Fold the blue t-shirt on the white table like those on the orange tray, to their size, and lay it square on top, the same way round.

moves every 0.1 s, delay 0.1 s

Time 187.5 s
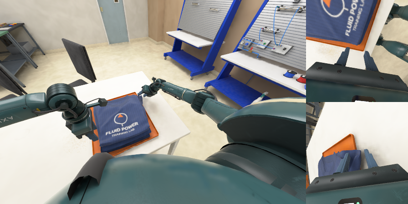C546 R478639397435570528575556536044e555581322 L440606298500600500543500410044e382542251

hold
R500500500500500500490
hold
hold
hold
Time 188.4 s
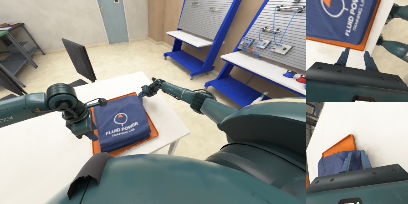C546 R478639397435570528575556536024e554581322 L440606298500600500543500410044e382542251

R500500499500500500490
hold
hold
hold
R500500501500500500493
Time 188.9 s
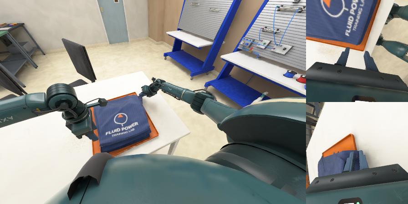C546 R478639397435570528575556536014e555581322 L440606298500600500543500410044e382542251

R500500501500500500493
R500500500
R500500500500500500495
hold
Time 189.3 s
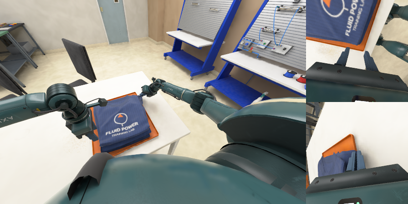C546 R478639397435570528575556536004e554581322 L440606298500600500543500410044e382542251

R500500500
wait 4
R499499501
R498498501501500499500
R497496501501500497500
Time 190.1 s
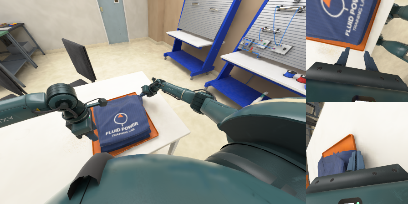C546 R478639397435570528575556535003e554581322 L440606298500600500543500410044e382542251

R498496502502500496500
R497495502502500496500
R496494502502500496500
R494494502503500494500
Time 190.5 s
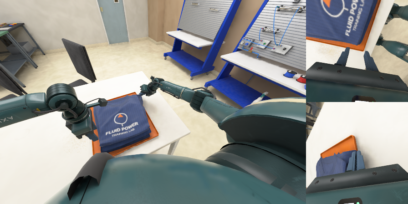C546 R477638398438573530578551537003e554579323 L440606298500600500543500410044e382542251

R493495502503500493500
R492494501504500493500
R492494501504500492500
R490494501505500490500
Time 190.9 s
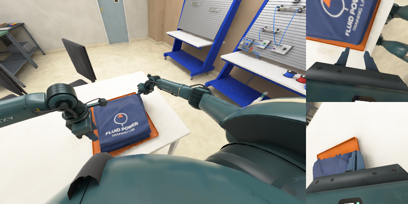C546 R474635399445577533582542539003e552576325 L440606298500600500543500410044e382542251

R489495500506500490500
R489496499506500490500
R490497499506501490500
R489498498506500490500
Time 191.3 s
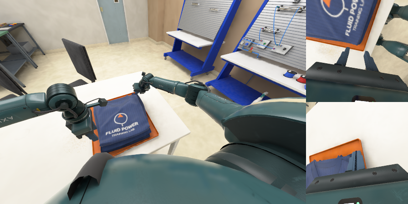C546 R470633399457581540587526542003e546573327 L440606298500600500543500410044e382542251

R490498497506500490500
R490499497506500490500
R490499497505500491500
R491500497504500492500
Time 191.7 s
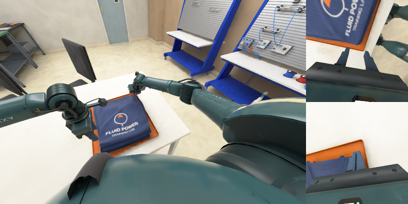C546 R465632398469583547590509543002e540571327 L440606298500600500543500410044e382542251

R492501497504500492500
R493501497503500493500
R494501497503500494500
R495501497503500494500
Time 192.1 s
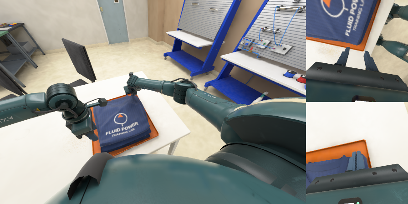C546 R462632397479583552590496543002e533570326 L440606298500600500543500410044e382542251

R495501498503500495500
R495500498502500496500
R497500498501500497500
R498501499
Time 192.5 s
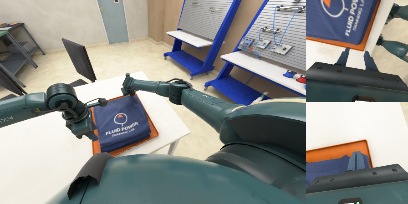C546 R459632396485582555590488543002e528569325 L440606298500600500543500410044e382542251

hold
hold
R500500500
R499500500
R496500499501500499500
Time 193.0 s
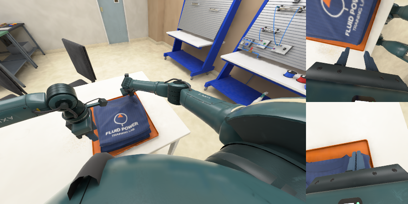C546 R459633396486582555589486543002e527569325 L440606298500600500543500410044e382542251

R492501498501500498500
R491502498502500498500
R492502499502500499500
R494502499502500500500
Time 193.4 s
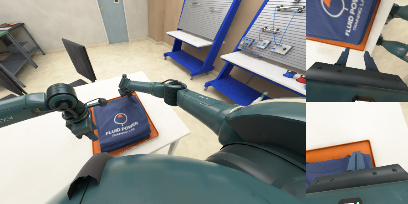C546 R456633395488581557589483542002e523569323 L440606298500600500543500410044e382542251

R495503498501500500513 L500500500
hold
hold
hold
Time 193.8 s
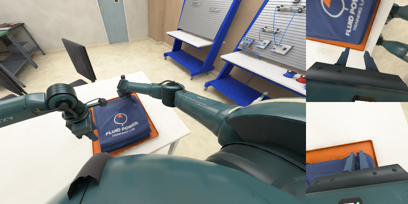C546 R454634394488580558589483542015e521569322 L440606298500600500543500410044e382542251

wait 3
R500498500
R500496500
R500493501499500500500
R501490501498500501500
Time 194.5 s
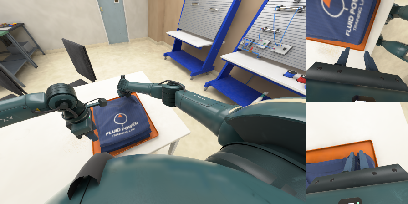C546 R454633394488581558589483542015e521569322 L440606298500600500543500410044e382542251

R501488500498500502500
R501487500498500502500
R503485499495500502500
R507483497493501503500
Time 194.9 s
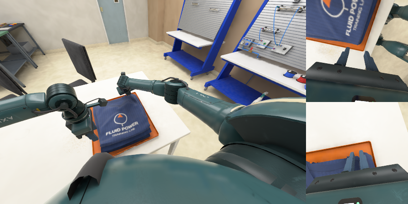C546 R455628394486582556589486542015e524567324 L440606298500600500543500410044e382542251

R510482495491501503500
R513483493490500503500
R513484492490500503500
R513487492490500502500
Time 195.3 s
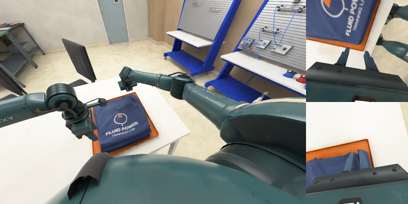C546 R459620392483587545590495543015e531564328 L440606298500600500543500410044e382542251

R513489492490500502500
R513491492491500502500
R511494492493500501500
R508495493495500501500
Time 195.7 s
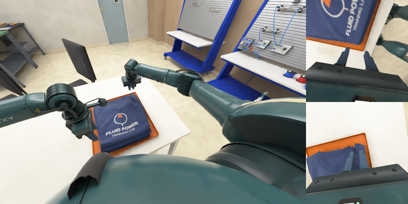C546 R465615389480592533590504543015e538562330 L440606298500600500543500410044e382542251

R504498496497500500500
R501500499
hold
hold
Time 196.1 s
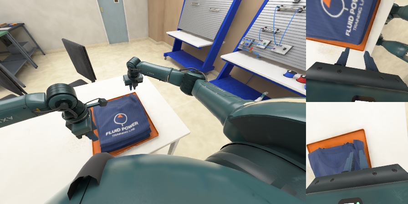C546 R467614387480594528590507543015e541562330 L440606298500600500543500410044e382542251

R498503498501500500503
R495506497502500499508
R493509496502500498500
R492510495503500497504
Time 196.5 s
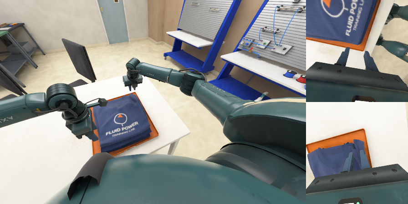C546 R466615386480593529590506543023e540562330 L440606298500600500543500410044e382542251

R492512495503500497500
R492512496503500498500
R494512497
R496512498501500500503
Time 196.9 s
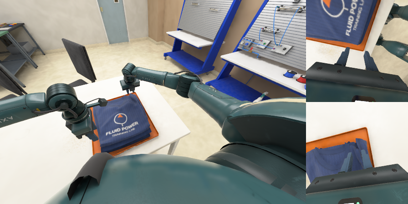C546 R462620384484593533590500543027e536564329 L440606298500600500543500410044e382542251

R496512500500500500500
R496511501
R497510502
R498510502
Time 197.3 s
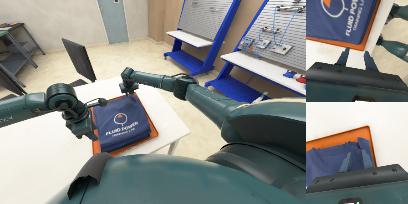C546 R461625384484593534590500543030e533566328 L440606298500600500543500410044e382542251

R499510502
R499510502
R499509502
R499507502
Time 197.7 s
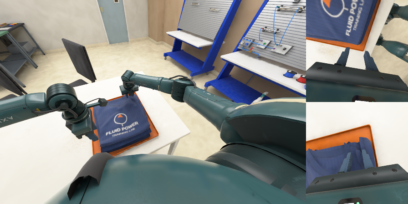C546 R460630385484593534590500543030e531567326 L440606298500600500543500410044e382542251

R499505501
R500504501
hold
hold
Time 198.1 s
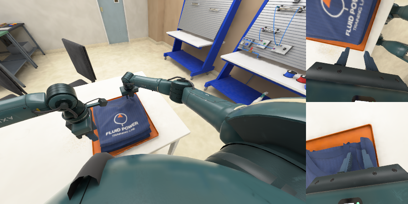C546 R460632386484593534590500543030e529568326 L440606298500600500543500410044e382542251

hold
R501500501500500500490
R503500502500500500490
R504500503500500500490
R504500502500500500490
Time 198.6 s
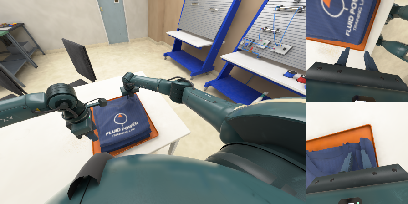C546 R460632386484593534590500543022e530568326 L440606298500600500543500410044e382542251

R505500502500500500490
R504501502500500500494
R502501501500500500495
R501500500
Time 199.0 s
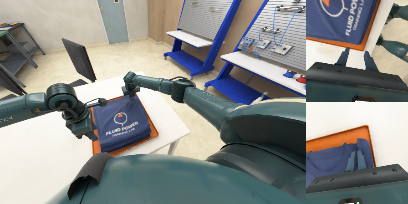C546 R462632387484593534590500543005e531568326 L440606298500600500543500410044e382542251

hold
hold
R500500500500500500490
hold
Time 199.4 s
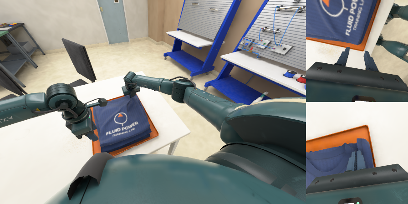C546 R462632387484593534590500543005e532568326 L440606298500600500543500410044e382542251

hold
R500498501499500502500
R500496501498500504500
R501495500498500505500
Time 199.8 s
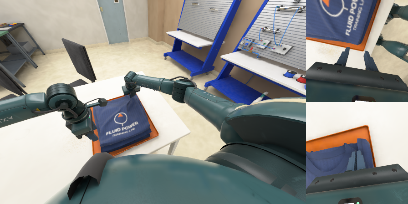C546 R462632387482593533590502543004e532568326 L440606298500600500543500410044e382542251

R501494500497500506500
R501494501496500508500
R502495501495500510500
R503496501495500511500
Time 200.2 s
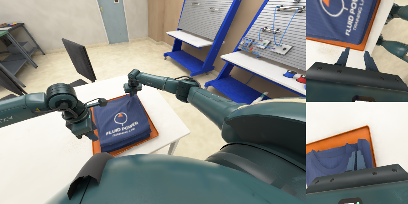C546 R463629387473592528590514542004e536568327 L440606298500600500543500410044e382542251

R505497502494500512500
R505498503494500513500
R505499503494500513500
R505500503495500512500
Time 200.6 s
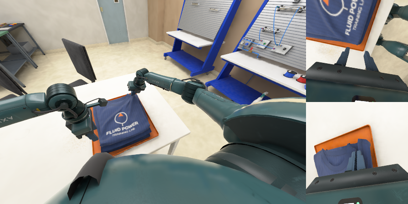C546 R465628388456588521585533540004e543571327 L440606298500600500543500410044e382542251

R504502502495500511500
R503503502495500510500
R502504501496500509500
R501503501497500508500
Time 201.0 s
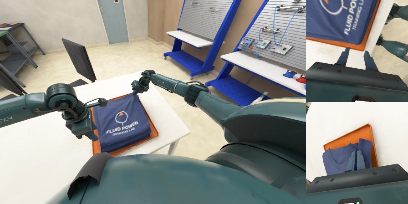C546 R466629389443581514579549537004e547574326 L440606298500600500543500410044e382542251

R502503501497500506500
hold
R500501500
hold
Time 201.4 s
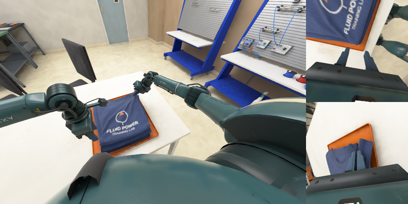C546 R467630389437577512575556536004e548576325 L440606298500600500543500410044e382542251

hold
hold
R501503500
R501506500
R501507500
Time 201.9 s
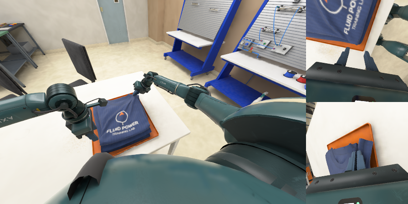C546 R467631389437577512575555536004e547576325 L440606298500600500543500410044e382542251

R501507501
R501506501
R500505500
hold
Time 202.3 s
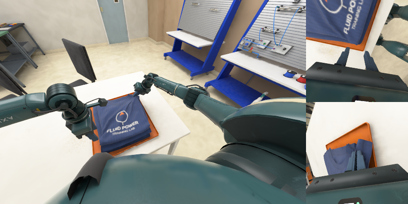C546 R467633389437577512575556536004e546577325 L440606298500600500543500410044e382542251

R498504499
R496504498
R495504497
R493504496
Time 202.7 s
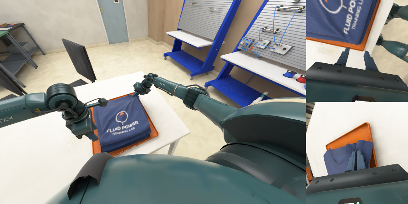C546 R466633389437577512575556536004e546577325 L440606298500600500543500410044e382542251

R491504495499500500500
R492504495
R494504495
R495504496
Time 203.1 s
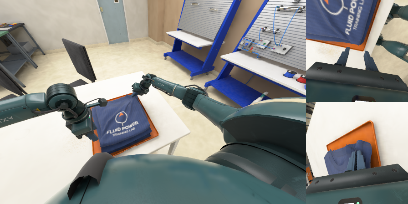C546 R464633388437577512575556536004e545577325 L440606298500600500543500410044e382542251

R495504496
R496504497
hold
hold
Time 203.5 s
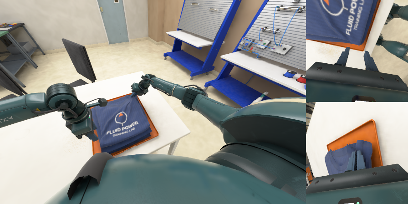C546 R463633388437577512575556536004e544577324 L440606298500600500543500410044e382542251

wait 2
R499501498
R500498498500500500510
R499496498
R499496499499500500512
R499497500
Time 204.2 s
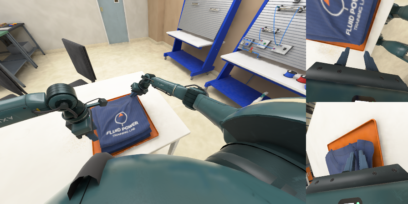C546 R462632387437577512575556535016e545577324 L440606298500600500543500410044e382542251

R499498500
R501498500
R502497501
R502497501
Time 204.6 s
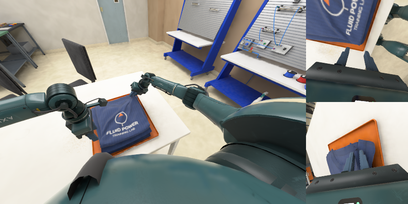C546 R463631387437577511575556535016e545577325 L440606298500600500543500410044e382542251

R502497501500500499500
R503496501
R504495501499501498500
R505496501498502498500 L497500501
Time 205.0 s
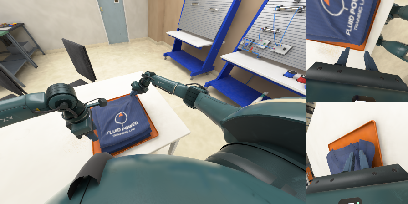C546 R464629387438578511576555535016e546576325 L440606298500600500543500410044e382542251

R505495501498502498503 L494500502500500500503
R506495501498502498500 L491500503
R506494501498502497500 L490500504500500500504
R506495501497503497500 L489500506
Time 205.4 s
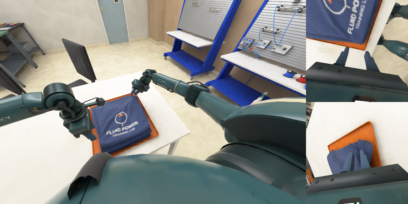C546 R466627388441580511579553531019e548574326 L437606299500600500543500410049e381542250

R506494501497504497504 L488501506
R507493501496505496500 L486501506
R508493501495507495505 L485501507500500501505
R509493500493509494500 L485501508
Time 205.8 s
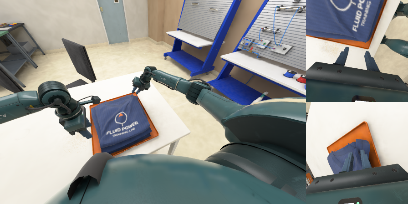C546 R469624388447584511583550522027e549572327 L431606301500600500543500410052e380542248

R510492500493510493506 L484502509500500500500
R509492499493511493500 L484502509
R509492498492513493506 L484502510500500500505
R510493498492514493500 L484502511
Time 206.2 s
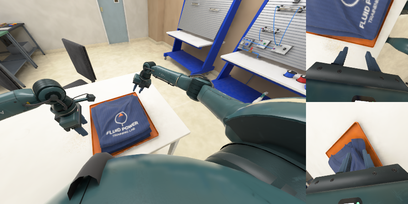C546 R473621388457590509590543503038e549568329 L425607305500600500543500410057e379542247

R510494498492515493506 L484502512500500500503
R509495497493515493500 L484503513
R509496496493515493505 L484503513501500500503
R509496496494515494500 L485503513
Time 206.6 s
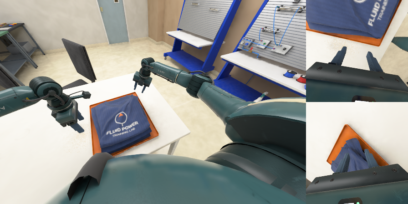C546 R477618387468594508592533478050e548565330 L418608311500600500543499410064e380543247

R509497496494515494505 L486503513500500500503
R509498495494516494500 L486504514
R508498494494516494505 L486504514500500501503
R508497493495516494500 L486504514
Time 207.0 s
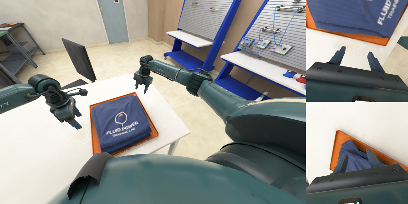C546 R481617385478597506586522454060e548563331 L412609317500600500543500409070e381544249

R508497493496516494505 L487505514
R509499493496516495500 L488505514
R508499492496516495505 L488505514500500500505
R508499492497515495500 L489505513
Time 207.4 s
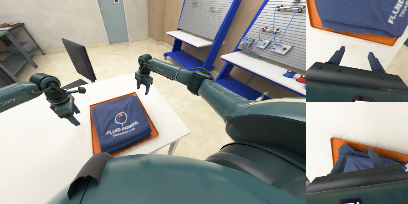C546 R485616382487599504574512434070e548562331 L406612323500600500543500409074e383545252

R507499493497514495504 L490505512
R507500493497514496500 L491505512
R506499493498513496503 L492505511501500500503
R506499493498512496500 L493504510
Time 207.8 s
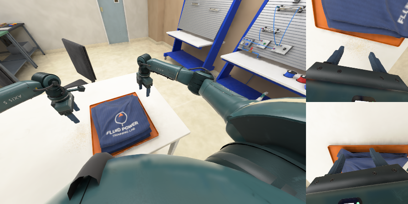C546 R488616379494600502558505419078e549562331 L402614328500600500543500409078e386546256

R505500494498511497500 L493503509
R504500495499509497500 L495503508
R503500496499507498500 L496503507
R502500498499504499500
